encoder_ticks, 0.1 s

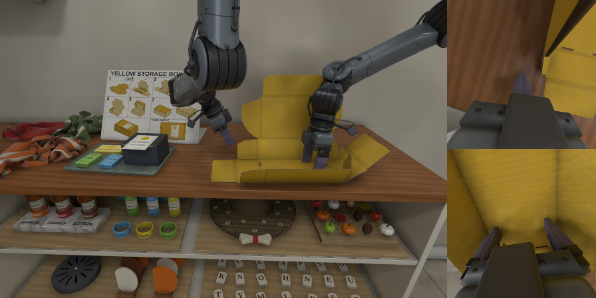R joints 39 18 -104 87 -49 -44 55, 229 -30 15, 0 6 -100, 100 4 0, 94. L joints -5 -2 27 81 -74 -62 -44, 351 229 45, 12 -43 -90, -99 -8 -10, 0. Torso joints 697. Base. Camera -456 219 383, 91 4 -41, 4 -100 -1
2496,2252,867,3040,1490,1552,2670,94,1988,2030,2361,2970,1211,1343,1546,0,697,0,0,2048

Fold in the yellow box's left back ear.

2492,2250,859,3022,1517,1565,2650,94,1925,2001,2349,3031,1239,1373,1530,1,696,0,0,2048
